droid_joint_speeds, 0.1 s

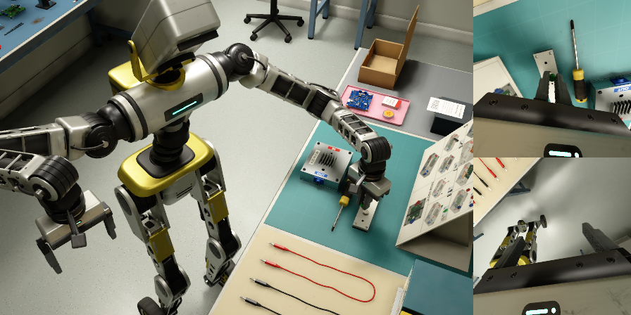R joints 10 111 13 112 119 -103 25, 310 -394 1199, 0 0 -100, 0 -100 0, 110. L joints 45 43 -36 87 56 -104 -70, 486 315 926, 1 0 -100, -100 8 -1, 12. Torso joints 468. Base. Camera 936 -515 2005, -54 45 -71, 65 76 -2

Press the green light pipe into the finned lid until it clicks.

[-0.01, 0.00, 0.00, -0.01, -0.01, 0.01, -0.01, 0.00, -0.51, 0.76, 0.28, 0.82, 0.53, 0.06, 0.72, 1.00, 0.002, 0.000, 0.000, 0.00]
